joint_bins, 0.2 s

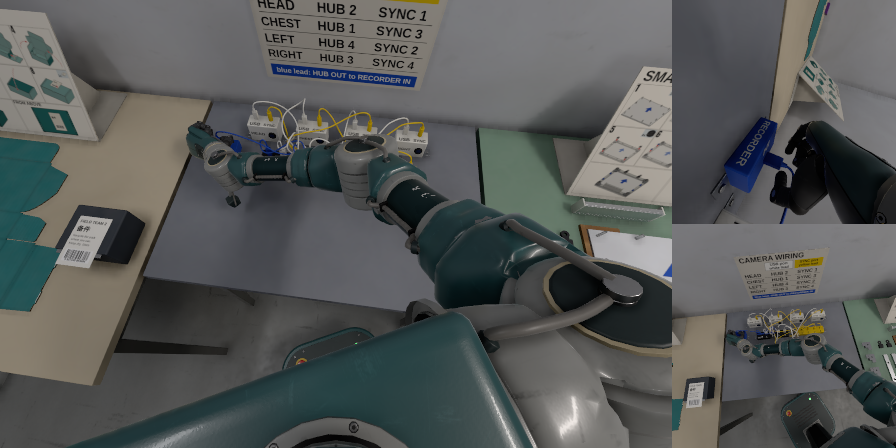R joints 57 1 -93 52 -20 -37 25, 719 114 61, 83 -35 -43, 39 92 -2, 14, tips 17 27 107, 17 69 108, 6 43 74, -10 41 64, -22 39 59. Torso joints 778. Base. Head -18 65. Camera 112 -19 676, 39 -13 -91, -31 -95 0

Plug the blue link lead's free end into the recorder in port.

126 130 128 137 129 121 126 38 128 128 128 128 128 128 128 128 128 128 128 128 128 128 129 128 128 128 128 128 128
